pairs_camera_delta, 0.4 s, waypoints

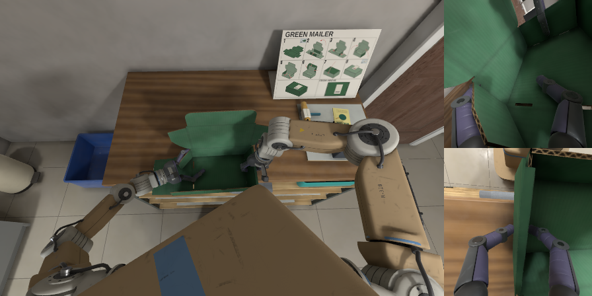R 125 89 823, -12 42 90, -99 1 -14, 20, tips 0 -13 143, 0 23 145. L -97 59 831, 86 -33 40, 33 94 8, 80, tips 0 41 146, 0 -56 145. Base. Camera 810, 0 -42 -91

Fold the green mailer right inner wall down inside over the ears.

R: position x=+5 y=+0 z=+2 rotation rx=+0.0 ry=+0.8 rz=+0.2 grip=-20 thumb thumb_x=+0 thumb_y=+13 thumb_z=-7 index index_x=+0 index_y=-37 index_z=-18 | L: position x=-3 y=+9 z=+15 rotation rx=+1.0 ry=-2.5 rz=+1.2 grip=+2 thumb thumb_x=+0 thumb_y=+9 thumb_z=+0 index index_x=+0 index_y=+8 index_z=+2 | base forward=+0 left=+0 turn_left=+0.0
